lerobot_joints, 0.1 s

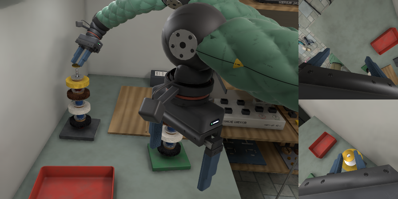R joints 120 23 110 84 -81 -84 60, 656 -915 353, 68 17 -71, 24 -97 0, 34. L joints 106 12 -89 78 104 -97 67, 825 -124 475, 0 0 -100, 0 -100 0, 110. Torso joints 719. Base. Camera 1091 112 777, -56 -68 -48, -79 61 6
{"right_j1.pos": 120.2, "right_j2.pos": 22.7, "right_j3.pos": 110.0, "right_j4.pos": 83.5, "right_j5.pos": -81.4, "right_j6.pos": -83.9, "right_j7.pos": 60.2, "right_grip.pos": 31, "left_j1.pos": 106.0, "left_j2.pos": 12.4, "left_j3.pos": -88.8, "left_j4.pos": 78.4, "left_j5.pos": 104.1, "left_j6.pos": -97.3, "left_j7.pos": 67.1, "left_grip.pos": 100, "t1.pos": 719.2, "forward.pos": 0.0, "left.pos": 0.0, "turn_left.pos": 0.0}

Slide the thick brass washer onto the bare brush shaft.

{"right_j1.pos": 120.0, "right_j2.pos": 22.9, "right_j3.pos": 110.1, "right_j4.pos": 83.5, "right_j5.pos": -81.2, "right_j6.pos": -83.9, "right_j7.pos": 60.0, "right_grip.pos": 0, "left_j1.pos": 106.0, "left_j2.pos": 12.4, "left_j3.pos": -88.8, "left_j4.pos": 78.4, "left_j5.pos": 104.1, "left_j6.pos": -97.3, "left_j7.pos": 67.1, "left_grip.pos": 100, "t1.pos": 719.2, "forward.pos": 0.0, "left.pos": -0.1, "turn_left.pos": 0.0}
